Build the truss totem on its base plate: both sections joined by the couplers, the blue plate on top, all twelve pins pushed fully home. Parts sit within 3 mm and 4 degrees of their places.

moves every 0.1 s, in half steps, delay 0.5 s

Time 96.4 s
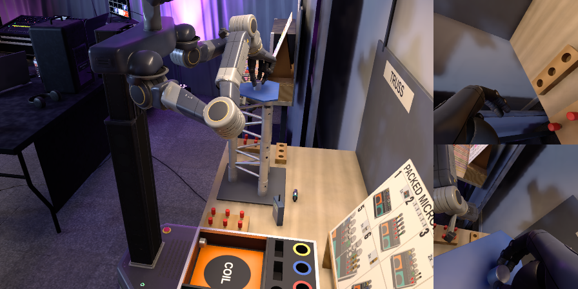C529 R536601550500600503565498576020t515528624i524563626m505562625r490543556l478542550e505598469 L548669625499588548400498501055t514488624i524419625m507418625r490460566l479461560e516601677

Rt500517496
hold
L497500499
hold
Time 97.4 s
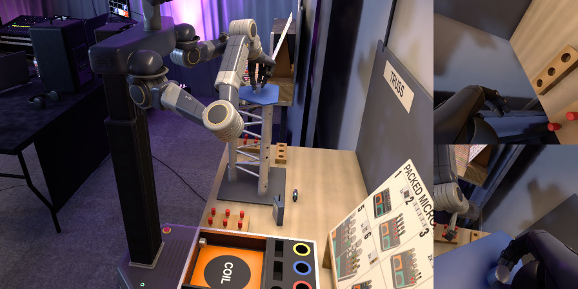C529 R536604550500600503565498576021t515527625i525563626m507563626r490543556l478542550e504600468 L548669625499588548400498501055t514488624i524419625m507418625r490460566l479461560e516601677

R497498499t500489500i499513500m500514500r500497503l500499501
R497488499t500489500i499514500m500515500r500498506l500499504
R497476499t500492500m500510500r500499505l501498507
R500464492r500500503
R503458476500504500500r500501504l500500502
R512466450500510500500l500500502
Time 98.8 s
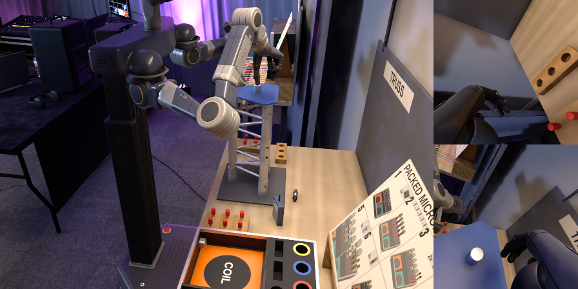C529 R542594532500600503573498568052t515513625i524581626m507580626r490541565l478540559e497597461 L548669625499588548400498501055t514488624i524419625m507418625r490460566l479461560e516601677

R506598471498518501500e457566488
R505602475500520500500e454572493
R506602477499520498500
R505602475497520499500
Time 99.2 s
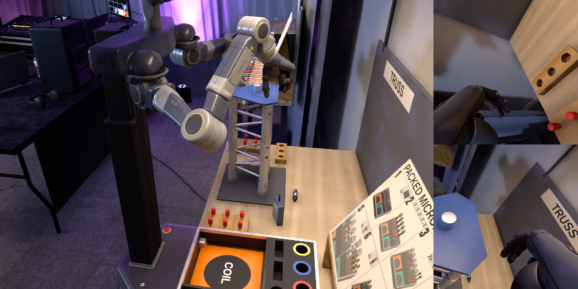C529 R547601514500600503583499556052t515513625i524581626m507580626r490540566l478539559e489605455 L548669625499588548400498501055t514488624i524419625m507418625r490460566l479461560e516601677

R505602475498520501500
R505602475498518501500e454562514
R505602475500518500500e453558517
R505602475500520500500e455558522
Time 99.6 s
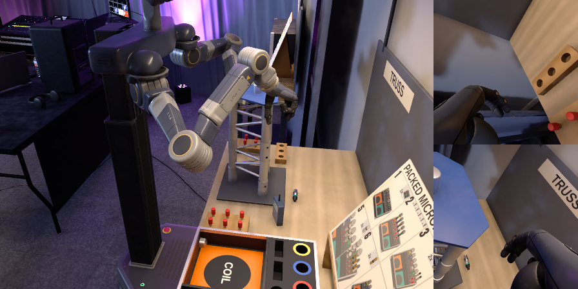C529 R549623507500600502590499543052t515513625i524581626m507580626r490540566l479539559e479620454 L548669625499588548400498501055t514488624i524419625m507418625r490460566l479461560e516601677

R505602475498520501500e458554528
R506598477497516499500e461548529
R505590482499512498500
R501576489500508500500
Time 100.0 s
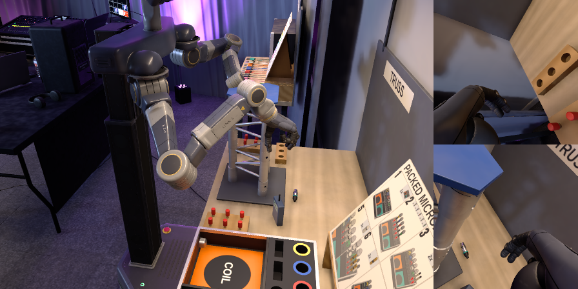C529 R551645502500600501595500530052t515513625i524581626m507580626r490540566l479539559e468635457 L548669625499588548400498501055t514488624i524419625m507418625r490460566l479461560e516601677

R499562496498506501500
R497542499
R497526499
hold
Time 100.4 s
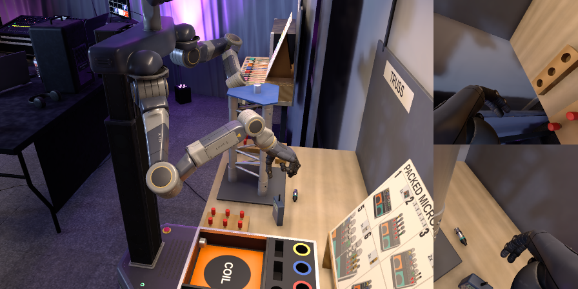C529 R553668497500600501599500517052t515513625i524581626m507580626r490540566l479539559e459646463 L548669625499588548400498501055t514488624i524419625m507418625r490460566l479461560e516601677

R498502501
hold
hold
hold
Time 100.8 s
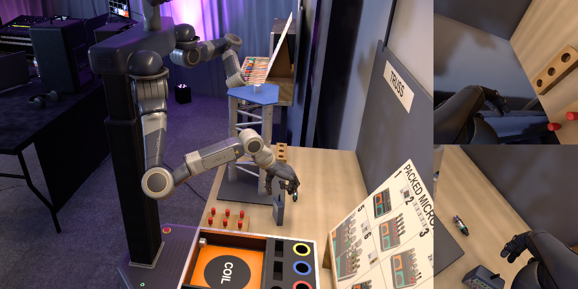C529 R553680495499600500599501513052t515513625i524581626m507580626r490540566l479539559e456650467 L548669625499588548400498501055t514488624i524419625m507418625r490460566l479461560e516601677

hold
hold
R499498503
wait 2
R497500499i500499500m500498500
R499512498t500505500i500495500m500494500
R499526498
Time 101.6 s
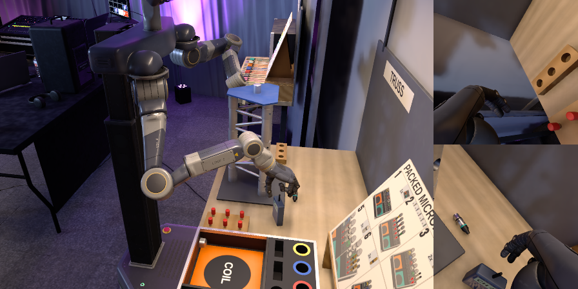C529 R553681496499600500599501513052t515513625i524581626m507580626r490540566l479539559e456650468 L548669625499588548400498501055t514488624i524419625m507418625r490460566l479461560e516601677

R497538499501500497500t500505500i500495500m500494500e486510510
R497544499t500505500i500494500m500494500
R497538499t500505500i500494500m500494500
R498528501t500505500i500494500m500494500
R498516501t500505500i500494500m500494500
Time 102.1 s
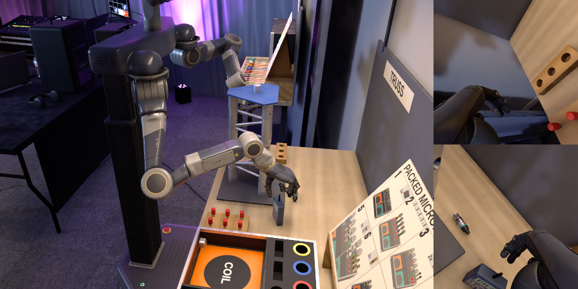C529 R553683496499600500599501513046t515516625i524578626m507576626r490540566l479539559e455651468 L548669625499588548400498501055t514488624i524419625m507418625r490460566l479461560e516601677

Rt500505500i500494500m500494500
Rt500506500i500494500m500494500
Rt500506500i500494500m500494500
Rt500506500i500494500m500496500
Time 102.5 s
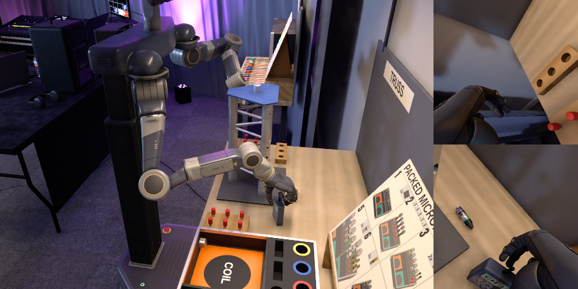C529 R553692495500600501599500513032t515522625i524570626m507568626r490540566l479539559e453654471 L548669625499588548400498501055t514488624i524419625m507418625r490460566l479461560e516601677

Rt500502499i500497499m500497499
Rt500509497i499496498m499495497
Rt501516495i499494497m499492496r500500497l500500498
Rt502521494i499492498m499491496
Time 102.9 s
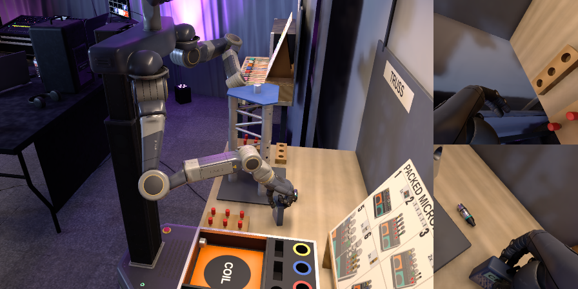C529 R553693495500600501599500513020t515527625i524563626m507562626r490540566l479539559e452654471 L548669625499588548400498501055t514488624i524419625m507418625r490460566l479461560e516601677

R498496501i499492497r500500497l501500497
R498490501t501519494i498491497r500500497
R497482499r500500497l501501498
R491480492500492500500r500500497l500500498
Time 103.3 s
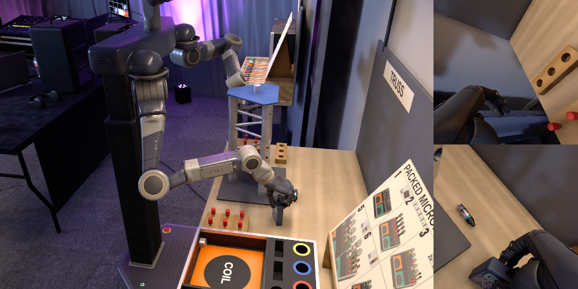C529 R553693495500600501599500513018t515528625i524561625m506560626r490540566l479539559e452654471 L548669625499588548400498501055t514488624i524419625m507418625r490460566l479461560e516601677

R483482484498484501500
R473488475498474501500r500500497l500500498
R468494470500468500500
R473504475502474499500
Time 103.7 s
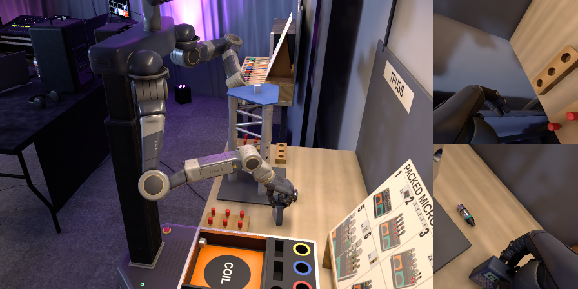C529 R553692495500600501599499513017t515529625i524561625m506561626r490540562l479539556e453654471 L548669625499588548400498501055t514488624i524419625m507418625r490460566l479461560e516601677

R483510484502484499500r499501499l500501498
R492512494500492500500
R496510499e501496496
R499506503r500502499l500501499
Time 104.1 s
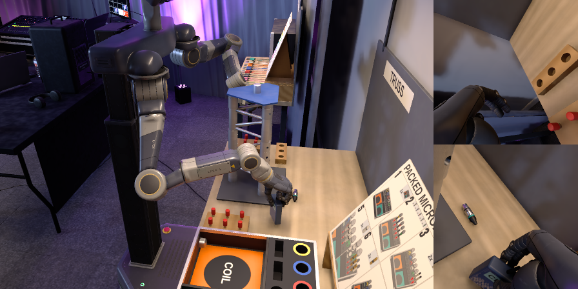C529 R549689491500600500596500528017t515529624i523561625m506561626r491540559l479540554e449650467 L548669625499588548400498501055t514488624i524419625m507418625r490460566l479461560e516601677

hold
hold
hold
R498500501
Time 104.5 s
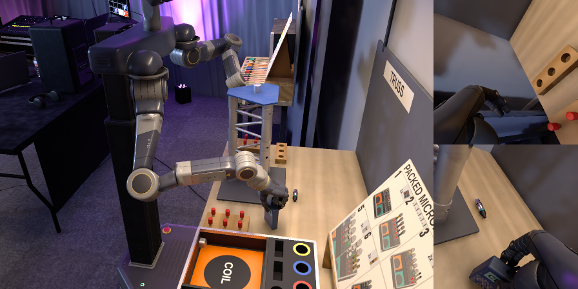C529 R546691488500600500592499538017t515529624i523561625m506561626r490540557l479541552e446650466 L548669625499588548400498501055t514488624i524419625m507418625r490460566l479461560e516601677

R498502501
R498504501
R498504501
R498502501
hold
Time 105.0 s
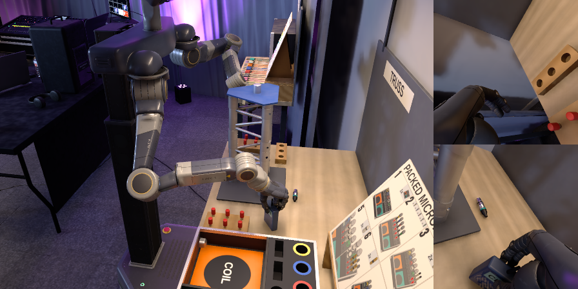C529 R546692488500600500592499538017t515529624i523561625m506561626r490542556l478541551e447649466 L548669625499588548400498501055t514488624i524419625m507418625r490460566l479461560e516601677

hold
R498500501t500509498i500496499m500495498 L497514499506498498500t501490500i500508500m500508500e517506486
Rt501500500i500499500m500499500 L496532499512496498500t501486500i500512500m500512500e530518470
Rt500499500i500502500m500502500 L497556497521494500500i500512500m500512500e543542449
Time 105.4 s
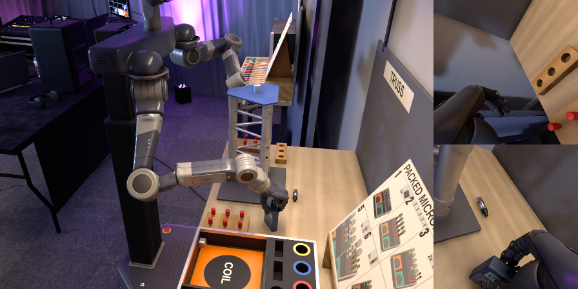C529 R546693488500600500592499538017t515529624i523561625m506561626r490542556l478541551e446650466 L548669625499588548400498501055t514488624i524419625m507418625r490460566l479461560e516601677

Rt500498500i500503500m500503500 L496574495527492498500t500497500i500501500m500501500e548558433
R498500501t500497500i500504500m500504500 L494580495525492499500t500493498i500503499m500503499r500500498l500500498e539562429
R498498501t500493500i500508500m500510500r500499502l500499501 L495574497521492500500t500501500i500501500m500501500r499500500l501500500
R496488501t500495500i500507500r500499504l501497503 L496560499515496500500t500497500i500504500m500504500r500500499l500500499
R496478501i500505500l501498505 L496546499t500494499i500504500m500505499r500500498l500499498
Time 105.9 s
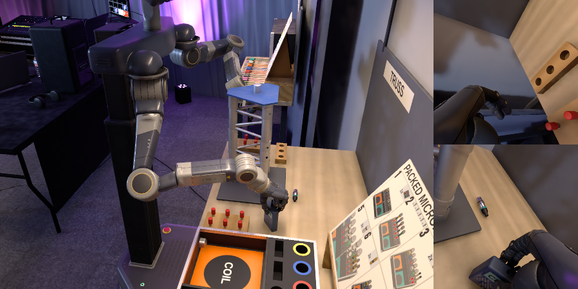C529 R546693488500600500592499538019t515527625i524562626m506562626r490542556l478541551e446650466 L547676625498583555400498498032t515477625i524429625m507429625r490460566l479461560e522606670

R498462501r500499506 L498530501t500499500i500499500m500501500r500500501l500500501
R498450501 L498518501t500502500i500499500
R498442501r500499505l500500502 L500508500l500500501
R498440501t500501500r500500502 L498502501
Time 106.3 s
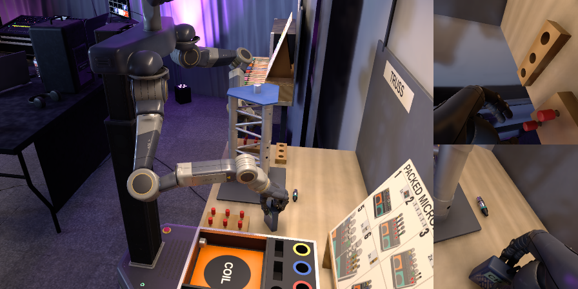C529 R546693488500600500592500538031t515523625i524568625m506569626r490541557l478541551e446650466 L547690625495574567400499493028t515474624i524431625m507431625r490460565l479461559e528618658

R494444500496502501500r500500502l500500502
R489454497492506500500e505478482 Ll501500500
R479470494487514500500l500500502e494486487
R470484490482520501500
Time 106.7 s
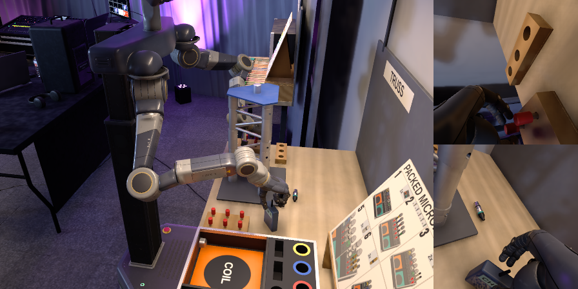C529 R546684488500600500592499538036t515521625i524572626m506573626r490540564l479539556e448647463 L547696625495573568400500493026t515473624i524432625m507432625r490460566l479461560e527621657

R464496490477524501500
R463504488475526499500
R463512488473526502500
R465516488473526502500
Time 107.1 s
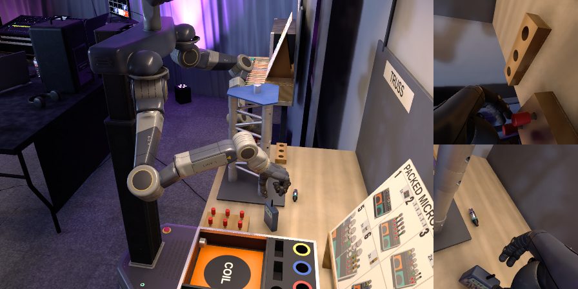C529 R544673488500600496594501535035t515522625i524572626m506573626r490540566l478539558e448643460 L547696625495573568400500493027t515474624i524432625m507432625r490460566l479460559e527621657

R467520489473528500500
R467522489473528500500
R467522489473526502500
R467524489473526502500
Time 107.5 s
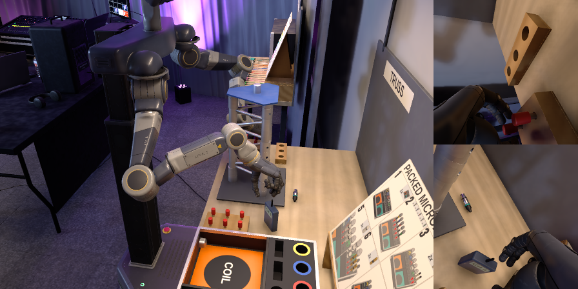C529 R537673484498598479599506516035t515522625i524572626m506573626r490540566l478539559e444645461 L547696625495573568400500493027t515474624i524432625m507432625r490460566l479460559e527621657

R472526490473526502500
R474530491473526500500
R474532491473526500500
R476532491475526501500
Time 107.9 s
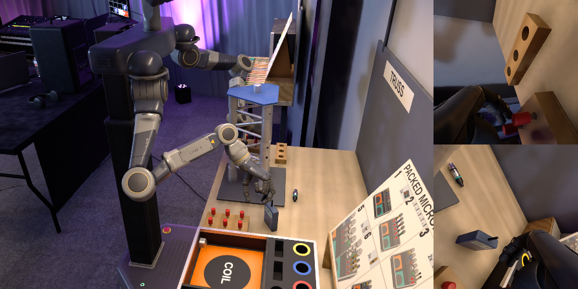C529 R529678481489591459599508491035t515522625i524572626m506573626r490540566l478539559e443649465 L547696625495573568400500493027t515474624i524432625m507432625r490460566l479460559e527621657

R479534492479522500500
R482536495484516501500
R488538495490510501500
R495536497494506502500
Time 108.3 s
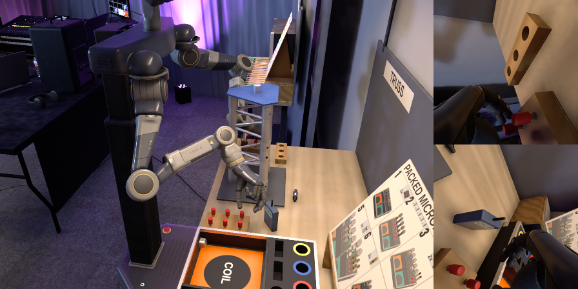C529 R523683478481582447596505473035t515522625i524572626m506573626r490540566l478539559e445652469 L547696625495573568400500493027t515474624i524432625m507432625r490460566l479460559e527621657

R497528499
R499518503
hold
R498502501
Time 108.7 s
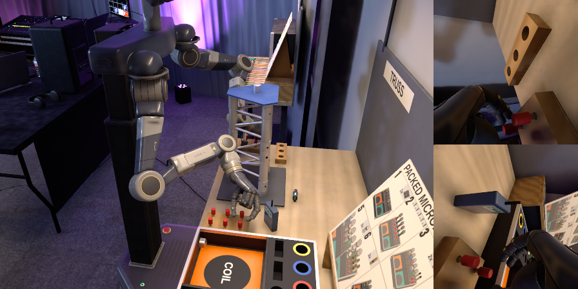C529 R519691477472574439591500458035t515522625i524572626m506573626r490540566l478539559e446655472 L547696625495573568400500493027t515474624i524432625m507432625r490460566l479460559e527621657

hold
hold
hold
R498498501
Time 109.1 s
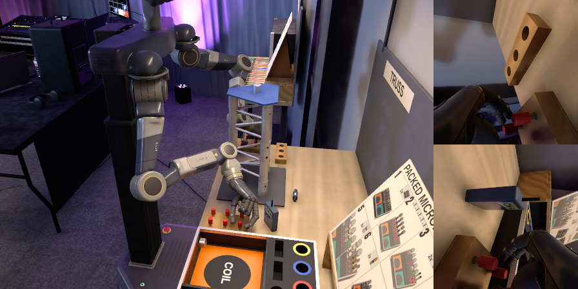C529 R519696476470573438590500457035t515522625i524572626m506573626r490540566l478539559e447656473 L547696625495573568400500493027t515474624i524432625m507432625r490460566l479460559e527621657

hold
L501500502
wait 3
R498498501499500498500t500506500i500495500m500494500 L498498501501498497500t500496500i500504500m500505500
R497496503
Rt500506500i500494500m500494500 Li500504500m500505500
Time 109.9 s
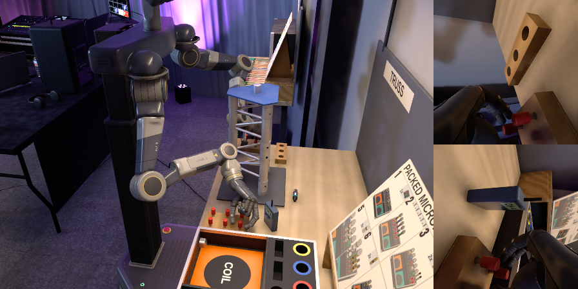C529 R519696476470573438590500457035t515522625i524572626m506573626r490540566l478539559e447656473 L547696625495573568400500493027t515474624i524432625m507432625r490460566l479460559e527621657

Rt500505500i500494500m500494500 Lt500497500i500504500m500505500
Rt500505500i500494500m500494500 Li500504500m500505500
Rt500505500i500494500m500493500 Lt500497500i500504500m500505500
Rt500505500i500494500m500493499 Lt499497500i500504500m500505500
Rt500505500i500494500m500493499 Lt499497500i500504500m500505500
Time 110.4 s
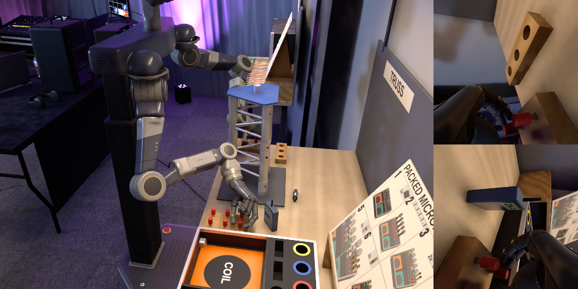C529 R518696477471573438590500457025t515527625i524567626m506567626r490540566l478539559e446656473 L547696625495573568400501492020t515471624i524435625m507436625r490460566l479460559e527621657

Rt500501499i500499499m500494499 Lt500502500i500504500m499500500
Rt500506498i499497499m500498499r500500499 L498498501t500499500i500501500m500501499
Rt500511496i499496498m500498498r500500498l501500498 L498488501t500494498i500501499m500503498r500500499
R498498501t501515495i499494498m500497497r500500497 L498478501t501489497i499503499m500506498r500500497l500500498
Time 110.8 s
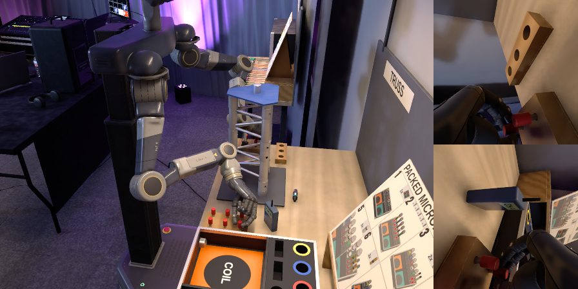C529 R518696477471573438590500457011t515533625i524560626m506559626r490540566l478539559e446656473 L547696625495573568400501492012t515468624i524440625m507443625r490460566l479460559e527621657

R498488501t501513496i499493498m500495497r500500497l501501497 L499464498498500501500t501491498i499503499m499505499e504478507
R498476501502500499500r500500497 L503454497494502502500r500500497l501500497e504466513
R501460502t501511497r500500497l501500498 L508458493487504504500m500504498r500500497
R503444503504500501500r500500497l500500498e515496495 L515470489479506506500t500493498i499504498l501500498
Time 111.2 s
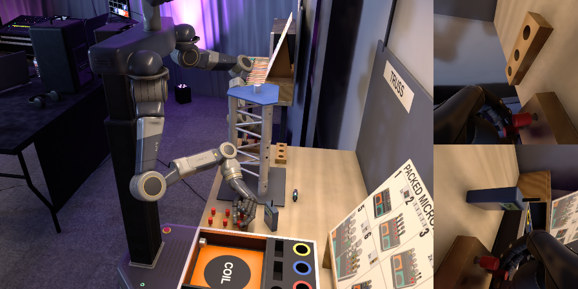C529 R518696477471573438590500457010t516533625i524559626m506557626r490540566l478539559e446656473 L547696625495573568400501492011t515469624i524442626m506444625r490460566l479460559e527621657

R509432508514500504500e525498501 L521484485473510508500i499505498r500500497l500500498
R518426511521502508500r500500497l500500498e540504509 L524494484468512510500t500492498l500500498
R523434514528502510500e554504513 L526496484466512511500m499504498r500499497l500500498
R526446515535502510500r500501498l500501498e559496507 L528498483465512509500t500491498m499505498r500499497l500499498
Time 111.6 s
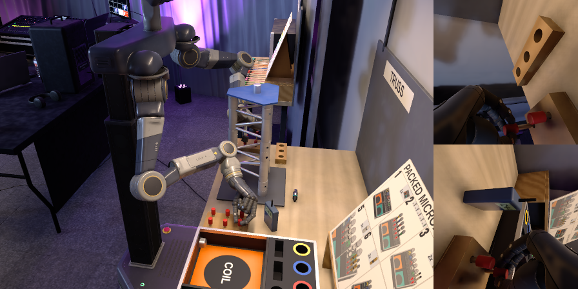C529 R519691477471574439590500457008t515535624i524559626m506557625r490540562l479540556e447655473 L548687624495576564400499494008t516467624i524442626m506445626r490460562l479460556e527615660

R525462513535502512500 L526498482465512509500t500490497i499505498l500499498
R524478511535502512500 L519500480463512509500r500499498
R524488511536504510500r499501499l500501499 L514504477463512509500m500505497l500499499
R523490512536504510500 L507508475466512511500r500499499l500499499
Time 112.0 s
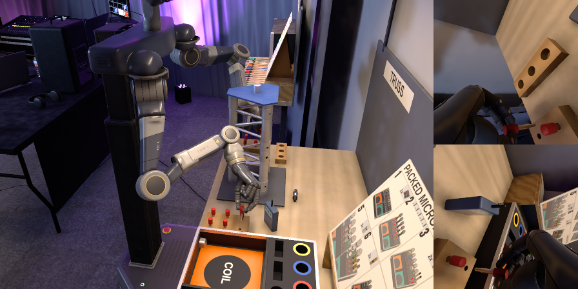C529 R522677480466580451589511457008t515535624i524558626m506557625r491540559l479540553e455656474 L553686619493588546401490503008t515467624i524442625m506445625r490460559l479460554e521609670

R522492510536502510500 L504508472466512511500e474502518
R522494510536502510500r500501499 L503510470465512509500e476506516
R522494510535502512500 L504510472465512509500m500505498r499498499e479506513
R522494510535502512500 L504512472464512511500
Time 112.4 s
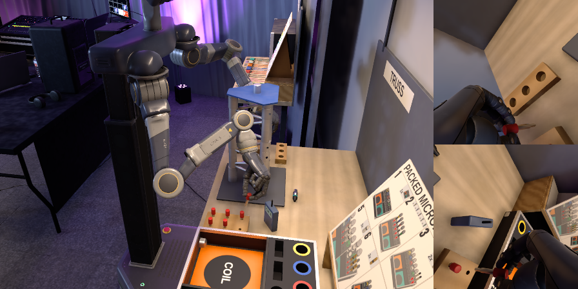C529 R527672483459587472587529460008t515535624i524558626m506557625r491541558l479541552e466654474 L558686615490596525402486514008t515466624i524442625m506445625r490459557l478459552e513608678

R523496512536502510500e524476484 L504512472464512511500
R523496512536502510500e518468471 L503512470465512509500
R520496511535504512500e518464471 L503512470465510509500
R523498512535504512500e518464476 L504512472466510511500
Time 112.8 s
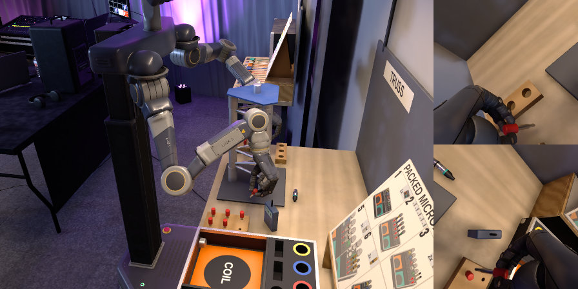C529 R532670487451587497583546469008t515535624i524559626m506557625r490542557l478542551e472651474 L559689608483599501405483527008t515466624i523442625m506445625r490458556l478458551e507609682

R526504515536502510500e519466480 L506510473466512511500
R531514518536502510500e525476492 L508510470465512509500
R539532526536504510500e536490514 L510510470465512509500
R548546533536502510500 L512510471465514509500
